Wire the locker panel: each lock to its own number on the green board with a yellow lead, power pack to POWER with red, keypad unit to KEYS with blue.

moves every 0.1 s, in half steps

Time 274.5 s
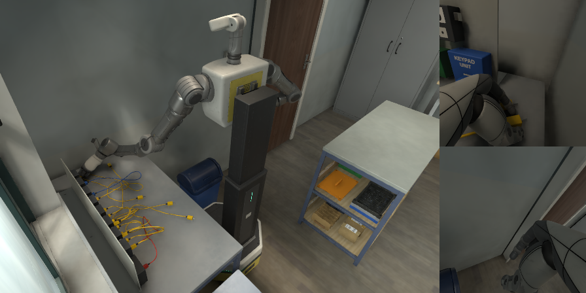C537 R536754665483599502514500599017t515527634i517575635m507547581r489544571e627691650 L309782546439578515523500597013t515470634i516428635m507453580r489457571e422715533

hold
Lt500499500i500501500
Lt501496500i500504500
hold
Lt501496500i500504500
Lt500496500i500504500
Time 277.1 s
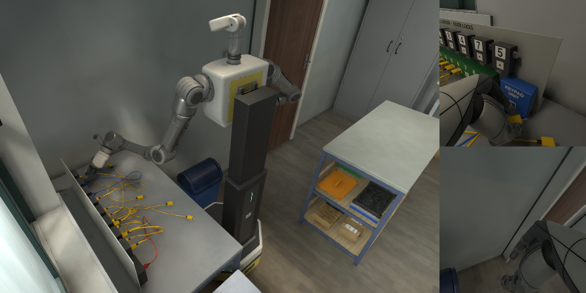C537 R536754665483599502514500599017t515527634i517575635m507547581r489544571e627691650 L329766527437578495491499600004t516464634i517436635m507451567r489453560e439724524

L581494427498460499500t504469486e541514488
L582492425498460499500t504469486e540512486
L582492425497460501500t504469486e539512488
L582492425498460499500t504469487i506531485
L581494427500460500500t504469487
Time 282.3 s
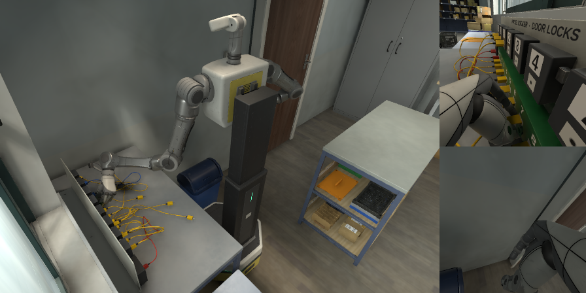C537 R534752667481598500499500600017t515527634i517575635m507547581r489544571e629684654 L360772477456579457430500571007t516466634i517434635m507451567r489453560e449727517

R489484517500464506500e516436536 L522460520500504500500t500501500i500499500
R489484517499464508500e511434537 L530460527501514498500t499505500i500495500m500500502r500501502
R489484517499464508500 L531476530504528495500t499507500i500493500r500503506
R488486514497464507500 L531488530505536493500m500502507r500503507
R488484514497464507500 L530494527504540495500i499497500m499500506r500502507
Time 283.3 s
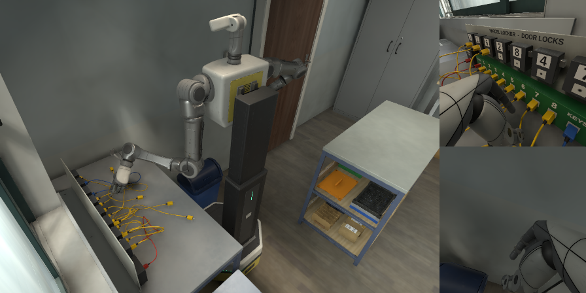C537 R527745676476595481439501580017t515527634i517575635m507547581r489544571e632656669 L373764494448585487477500597018t515473635i516425635m507453579r489456571e477729506

R486484514496466505500 L526494527502538494500e532476409
R488486513499472504500 L526494527502540494500m500500501e521468399
R492490510499478504500 L525496525501540492500e516466405
R496492505497486501500 L525496525501540492500e518470428
L524494527501540492500e522474446
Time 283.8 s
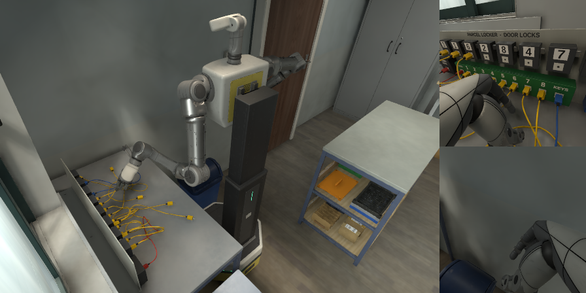C537 R524743679479594474423500563017t515527634i517575635m507547581r489544571e629649674 L380763502453588505512500599018t515473635i516425635m507453580r489457571e484722484

R500498500500500500500 L525494529501540492500e529480464
L525494529499540493500e528480468
L523494529499540493500
L521494528498540495500
L524496527498540495500
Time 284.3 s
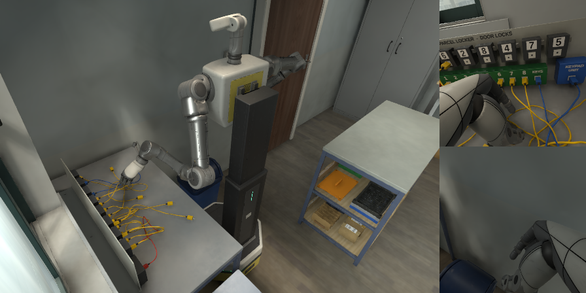C537 R524743679479594473422500563017t515527634i517575635m507547581r489544571e629649674 L387761511463591519546500589018t515473635i516425635m507453580r489457571e490716475

L523496529499540493500e501470453
L523494529499538493500e493470452
R499498497 L523494529496538494500e492470456
L522494530495540496500e489470457
L522494530495540496500e485468457
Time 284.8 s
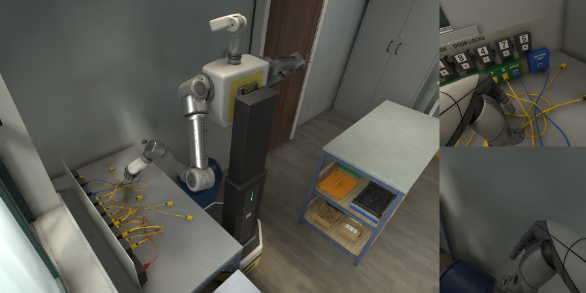C537 R524742679479594473423500563017t515527634i517575635m507547581r489544571e629649674 L393760520476594526574500567018t515473635i516425635m507453580r489457571e489709464

L522494530495540496500
L522494530495540496500
L523494533495540496500
L524494531495540496500
L522494530495540496500e464470466
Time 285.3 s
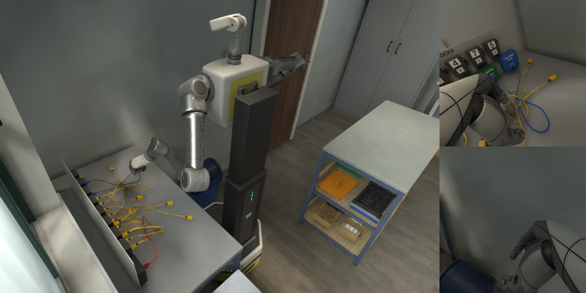C537 R524742679479594473423500563017t515527634i517575635m507547581r489544571e629649674 L400759529489596527593500536018t515473635i516425635m507453580r489457571e483702455

L522494532494540498500e458470470
L523494533494538498500e457472474
L523494533494538498500
L523494533494540498500
L523494533494540500500
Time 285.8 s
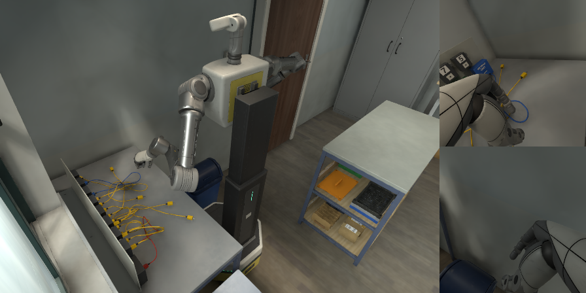C537 R524742679479594473423500563017t515527634i517575635m507547581r489544571e629649674 L407758538500597523600500502018t515473635i516425635m507453580r489457571e472695449

L523494533494540500500
L524494531494538500500e446478489
L521494528496532500500e452480491
L515496521497526501500
L511498511498516499500
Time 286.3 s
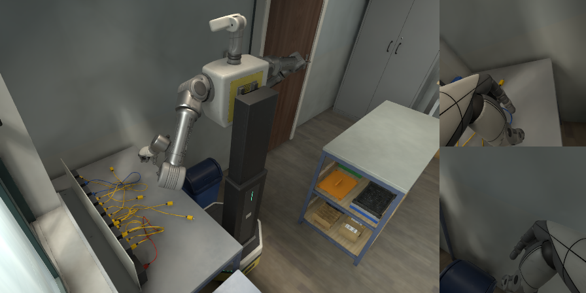C537 R524742679479594473423500563017t515527634i517575635m507547581r489544571e629649674 L413757545505599516596500471018t515473635i516425635m507453580r489457571e460691447

hold
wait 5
L499500497
hold
hold
hold
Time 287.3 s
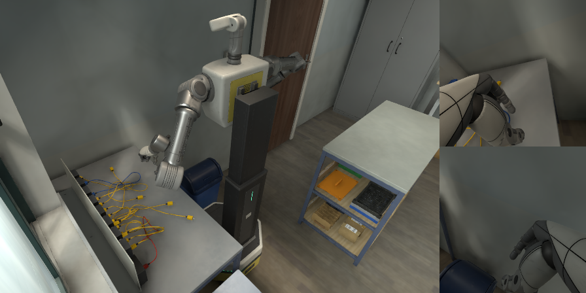C537 R524742679479594473423500563017t515527634i517575635m507547581r489544571e629649674 L413757546506599516595499468018t515473635i516425635m507453580r489457571e459690446

B500500502
B500501507
B499502514
B499503521
B499504528
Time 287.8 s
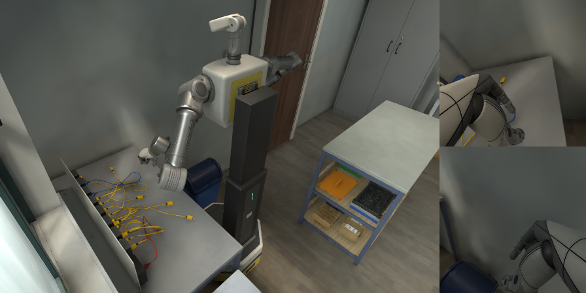C537 R519743678480594473420500560017t515527634i517575635m507547581r489544571e624649677 L413757541505599516596499472018t515473635i516425635m507453580r489457571e463690443

B498505535
B497506541
B497506547
B498507553
L501498498 B497508559
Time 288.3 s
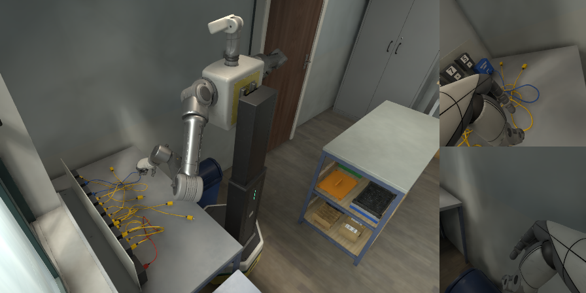C537 R495742670485594470411500545017t515527634i517575635m507547581r489544571e602649687 L415757517502599517599499489018t515473635i516425635m507453580r489457571e479690431

B497509564
B496509569
B496509573
B496510576
B496511579
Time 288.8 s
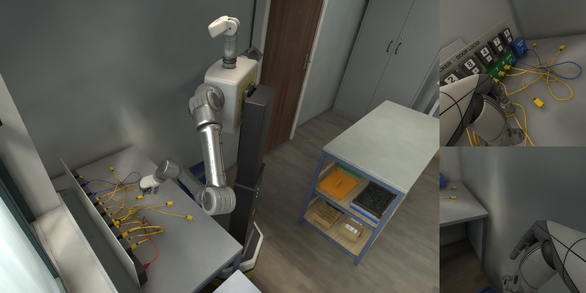C537 R464742652493594467402500521017t515527634i517575635m507547581r489544571e563649695 L426757483498599517599499515018t515473635i516425635m507453580r489457571e509690417

B495511582
B495511585
B495511586
B495512587
B495512587
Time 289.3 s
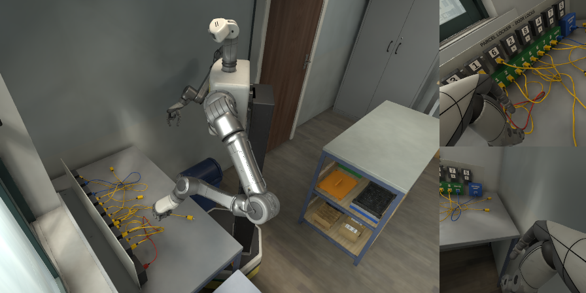C537 R433743620504594466401500489017t515527634i517575635m507547581r489544571e515649692 L449757448493599516589499545018t515473635i516425635m507453580r489457571e548690410

B495512588
B495511587
B495511586
B496511584
B496511582
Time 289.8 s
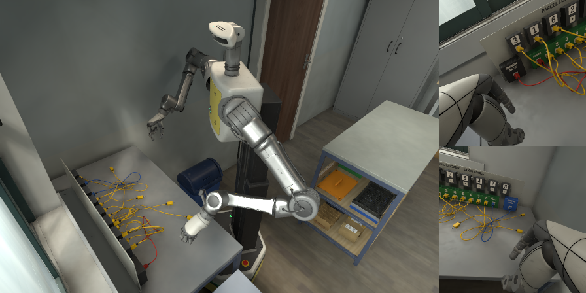C537 R414742580514594469409500459017t515527634i517575635m507547581r489544571e470649674 L483757421488599513571499571018t515473635i516425635m507453580r489457571e589690416

B496511580
B495511576
B496510572
B496509568
B497508563
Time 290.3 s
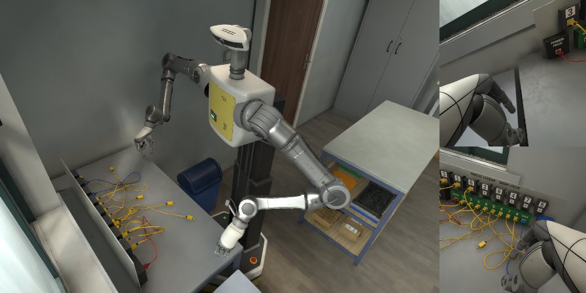C537 R409742543522594474423500436017t515527634i517575635m507547581r489544571e437649647 L517757408485598509550499587018t515473635i516425635m507453580r489457571e621690432

B497508558
B497507552
B497506546
B498505541
B499505535
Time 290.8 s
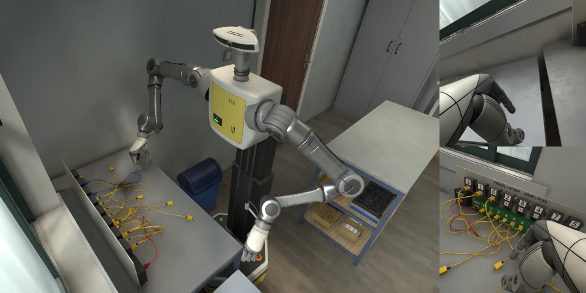C537 R410742519526594478435500424017t515527634i517575635m507547581r489544571e419649625 L541757404484598506534499594018t515473635i516425635m507453580r489457571e640690447

B499504527
B499503520
B499502514
B500501507
hold
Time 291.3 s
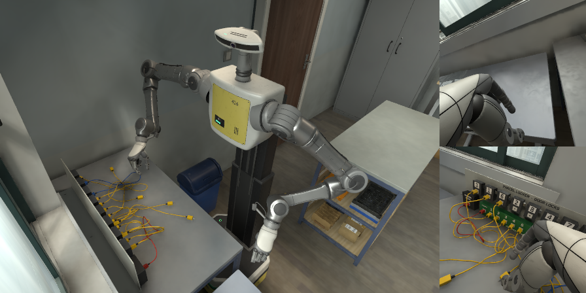C537 R412742511527594480439500420017t515527634i517575635m507547581r489544571e413649615 L548757404484599505528499596018t515473635i516425635m507453580r489457571e646690453

hold
hold
hold
hold
R497504497498490499500
R492512493499480497500
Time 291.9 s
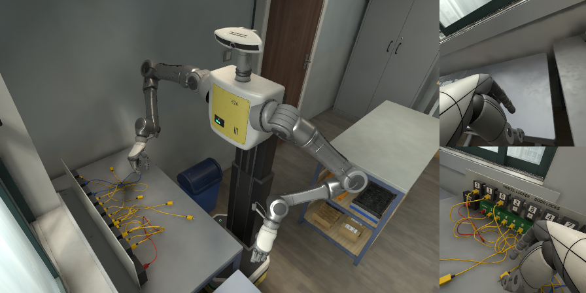C537 R412743511527594480440500420017t515527634i517575635m507547581r489544571e413649615 L548757404484599505529499596018t515473635i516425635m507453580r489457571e646690453

R488520487498472495500
R485524483498466495500
R485526483496464494500
R485524483496464494500
R483524484498462495500
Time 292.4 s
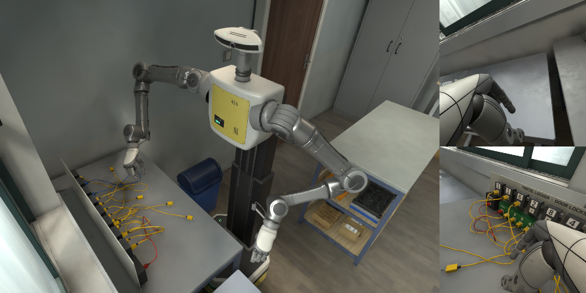C537 R408750507537592487468500405017t515527634i517575635m507547581r489544571e404648603 L548757404484599505529499596018t515473635i516425635m507453580r489457571e646690453

R483524483500462496500
R485524483500462494500
R485524483500462494500
R485524483500464494500
R485526483500464494500
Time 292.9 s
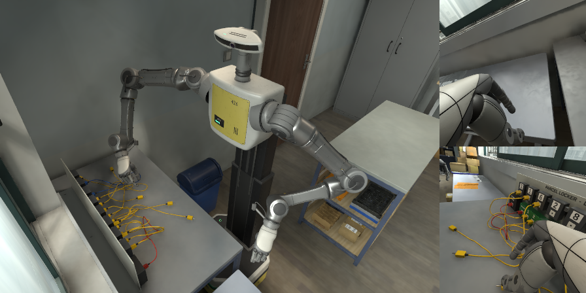C537 R404756503545590500501500400017t515527634i517575635m507547581r489544571e394649584 L548757404484599505529499596018t515473635i516425635m507453580r489457571e646690453

R485526483500462494500
R486528481502462494500
R488536482502464494500
R489546485502468494500
R495552491503480499500
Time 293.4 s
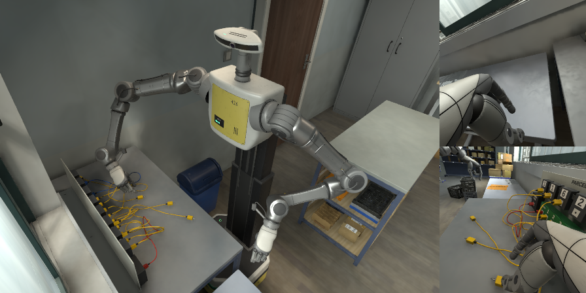C537 R400766499547587516533499406017t515527634i517575635m507547581r489544571e391659563 L548757404484599505529499596018t515473635i516425635m507453580r489457571e646690453

R500550496
R504530501
hold
hold
R500498500500500500500
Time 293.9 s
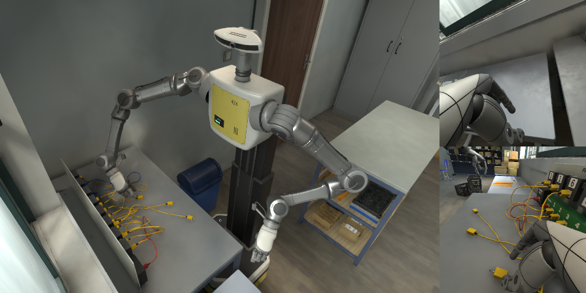C537 R400773499546587518536500407017t515527634i517575635m507547581r489544571e393665559 L548757404484599505529499596018t515473635i516425635m507453580r489457571e646690453

hold
hold
R517520507t500501500
R530540512t500503500i500498500m500500499
R530546512t501514497i501487497m500500497r500500498
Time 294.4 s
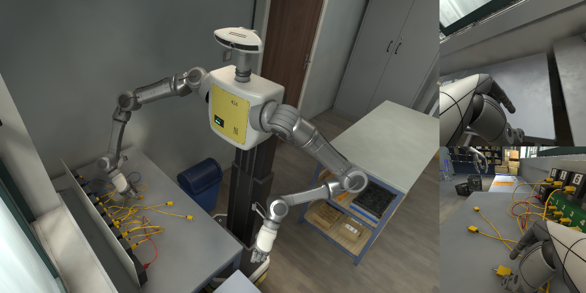C537 R402777500547587519536500407016t515528634i517574635m507547580r489544571e394668559 L548757404484599506529499596018t515473635i516425635m507453580r489457571e646690453

R520538508t500501500i499498500m500501500r500499500
R510522506t500507498i500493498m500501500r500500499
Rt499493502i499505502m500500502r500500501
hold
hold
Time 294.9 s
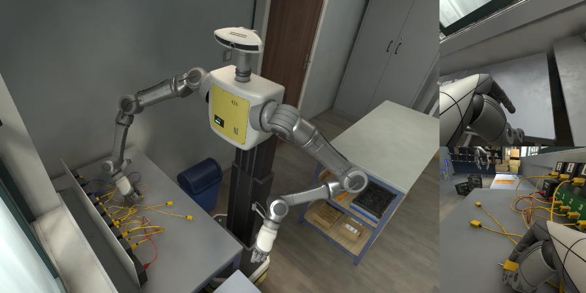C537 R405782501547587518536500407010t516533634i516571636m507547580r489544571e396672558 L548757404484599506529499596018t515473635i516425635m507453580r489457571e646690453

Rt500498501i500499500
Rt500503501i500494500
Rt501504500
R502502501498502499500t501505500i501493500
Rt501506500i501493500
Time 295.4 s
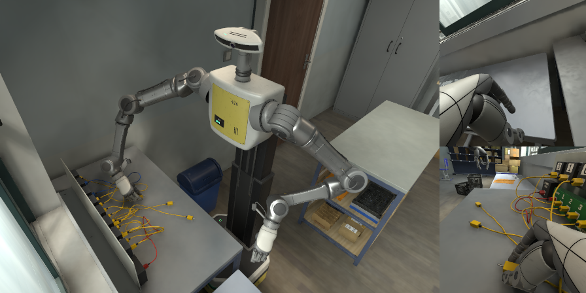C537 R404782501547587518536500407007t516533635i517566636m507547581r489544571e396672559 L548757404484599505529499596018t515473635i516425635m507453580r489457571e646690453

Rt501507498i501493498m500500499
Rt502519493i503482492m500500497r500500498
Rt504531487i506471486m500500496r500500497
Rt504535484i506469484r500500497
Rt504535485i506470485m500500497r500500497
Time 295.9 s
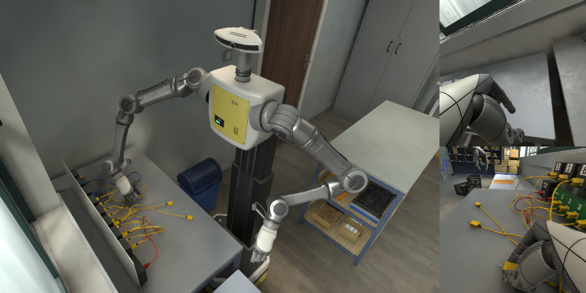C537 R404782501547587518536500407003t516535634i517563635m507547577r489544568e396673559 L548757404484599505529499596018t515473635i516425635m507453580r489457571e646690453

Rt504534485m500500497r500500497
Rt504533486i506469485m500500497r500500497
R504498501t504533486m500500497r500501497
R504482501t504533485m500500497r500501497
R502462501t503531487i505472487m500500497r500501497
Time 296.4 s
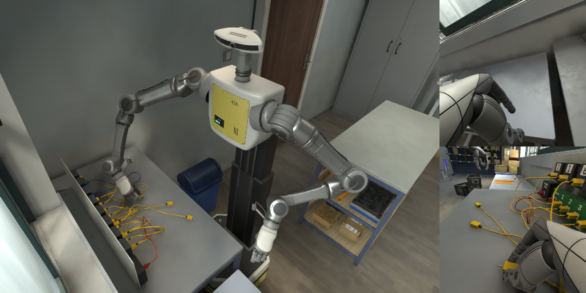C537 R405781501547587518536500407003t516536634i517563635m507547572r489545563e395672560 L548757404484599506529499596018t515473635i516425635m507453580r489457571e646690453

R497438501500504500500t503523492i504479492m500500497r500501497
R494426504500508500500t501516495i502485495m500500497
R484438507500520500500t502517495i501483494m500501497r500501498
R477460508500532500500t502520493i502479491r500501499
R474478511500538500500t503524491i504476490m500501499
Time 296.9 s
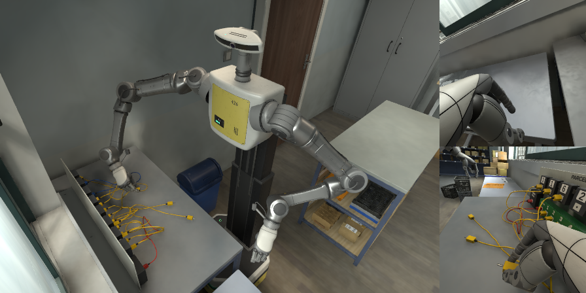C537 R402767501548587513526500403004t516535634i517564636m507548568r489546560e392659569 L548757404484599506529499596018t515473635i516425635m507453580r489457571e646690453

R471484512498540499500t503521493i504480492
R471486512498540499500t502516495i502485495
R473486513500540500500t502519494i502482493
R474486511500540500500t503523492i502478491
R472484510500540500500t503526490i504475489
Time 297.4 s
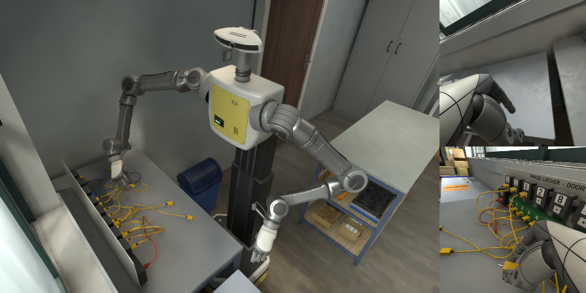C537 R394763503550587493487500401004t516536634i517564636m507549567r489546560e396657583 L548757404484599505529499596018t515473635i516425635m507453580r489457571e646690453

R474484511500538500500t504529488i506472487
R474486511499538502500t504527489i505474488
R474486511499540502500t503524491i504477490
R474486511499540502500t504525490i505475489
R475484509499540502500t504528488i505472487
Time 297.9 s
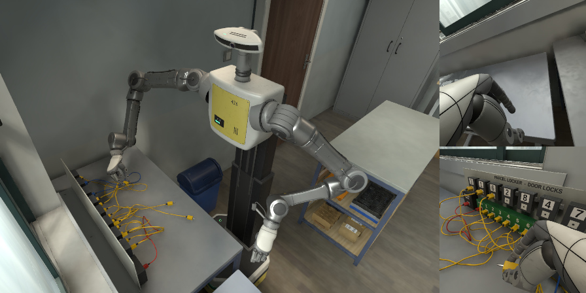C537 R386759505544587477453500412004t516536634i517564636m507549567r489546560e401656596 L548757404484599506529499596018t515473635i516425635m507453580r489457571e646690453

R475486509500540500500t504532486i506469485
R475486509500540500500t504533485i506468484
R477486508499540502500t504533486i506468484
R477484508499540502500t505532486
R475484509499538502500t505532486
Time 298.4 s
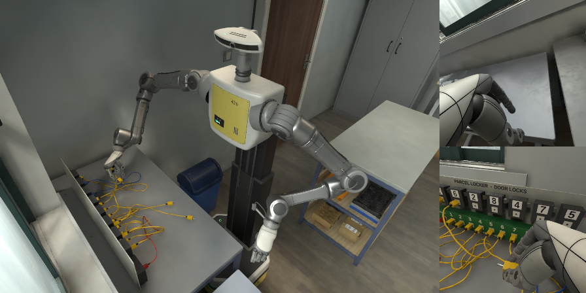C537 R378756507533587463425501434004t516536634i517564636m507549567r489546560e412664608 L548757404484599506529499596018t515473635i516425635m507453580r489457571e646690453

R475486507499538502500t505533486
R475486507499540502500t505533486
R477486508499540502500t505533486
R475486507499540502500t505533486
R475486507500540500500t505533486
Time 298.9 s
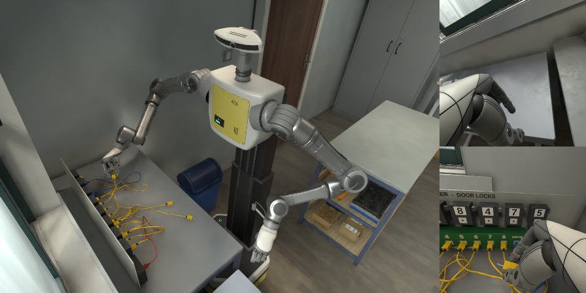C537 R371752509518587453407500464004t516536634i517564636m507549567r489546560e424676614 L548757404484599505529499596018t515473635i516425635m507453580r489457571e646690453

R477486508500540500500t505533486
R478484506499540502500t505533486e526542493
R477484504499540502500t505533486
R475486503499540502500t505533486
R476486506502538501500t505533486
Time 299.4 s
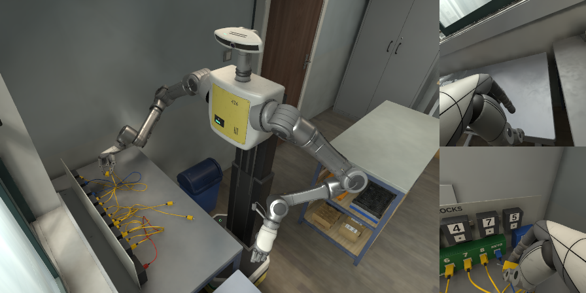C537 R363749511500586450400500500004t516536634i517564636m507549567r489546560e430687612 L548757404484599505529499596018t515473635i516425635m507453580r489457571e646690453

R479486504502538501500t505533486
R477484504499540502500t505533486
R477486504499540502500t505533486e503536465
R475484503502540501500t505533486
R475486503502538501500t505533486
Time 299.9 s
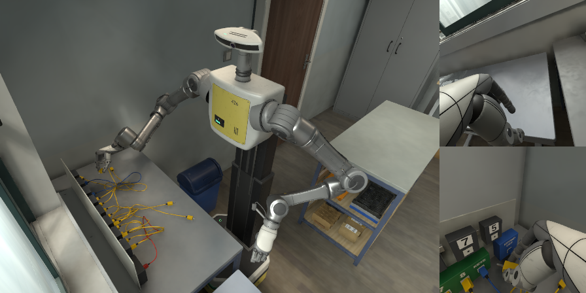C537 R356745513482587453406500535004t516536634i517564636m507549567r489546560e432696605 L548757404484599505529499596018t515473635i516425635m507453580r489457571e646690453

R475486503500538500500t505533486
R475486503500540500500t505533486
R475484503502540501500t505533486e487524445
R476486501502540501500t505533486e484520444
R473492498502538501500t505533486
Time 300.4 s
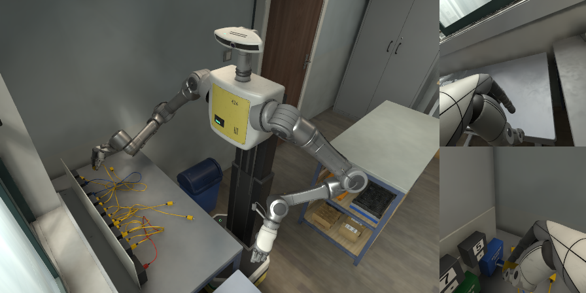C537 R349742514469587461422500563004t516536634i517564636m507549567r489546560e430703592 L548757404484599505529499596018t515473635i516425635m507453580r489457571e646690453

R467520487502528501500t505533486
R460544475500518500500t505533486
R462544470t505532486
R468528472t505532486
R483512483t505533486
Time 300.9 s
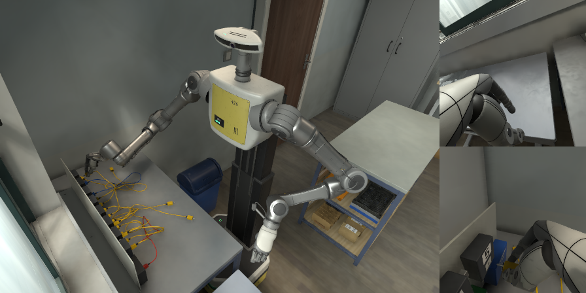C537 R339749510462587468435500576004t516536634i517564636m507549567r489546560e426707576 L548757404484599506529499596018t515473635i516425635m507453580r489457571e646690453

Rt505533486
Rt504530487i505471486
Rt504522492i504478491r500501500
R500498500t503515495i502485494
R495498496502500501500
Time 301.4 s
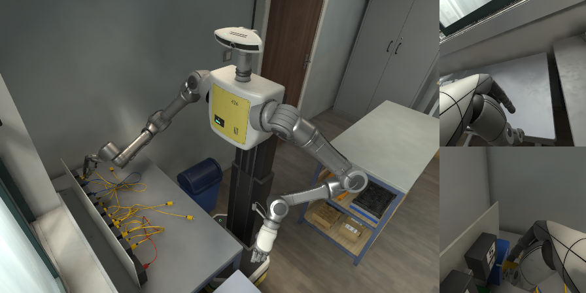C537 R337750508462587468435500576004t516536634i519564636m507549567r489547560e426707575 L548757404484599505529499596018t515473635i516425635m507453580r489457571e646690453

R490496492503500499500i500484494
R492496493e486492488
R496496494
R496498499
R497498497
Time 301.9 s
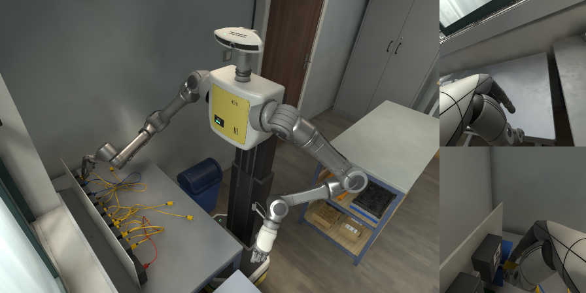C537 R335750506463587469435500576004t516536634i517565636m507549567r489547560e424706573 L548757404484599506529499596018t515473635i516425635m507453580r489457571e646690453

hold
R500498500
hold
hold
hold
Rt503518494i503480493r500499500
